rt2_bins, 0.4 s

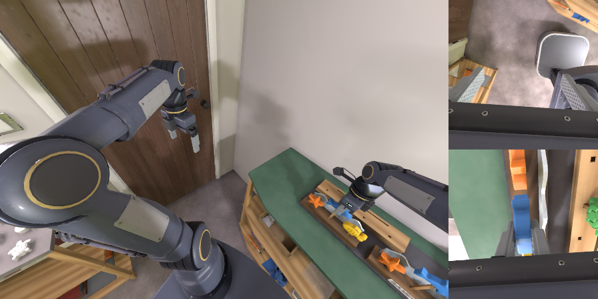R 509 -149 120, 0 0 -100, 96 -29 0, 20. L 268 412 334, 0 0 -100, 0 -100 0, 110. Base. Camera 34 51 688, 57 44 -70, 61 -79 0

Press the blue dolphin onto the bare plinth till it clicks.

0 129 128 138 128 128 128 255 129 128 128 128 128 128 0 128 128 128
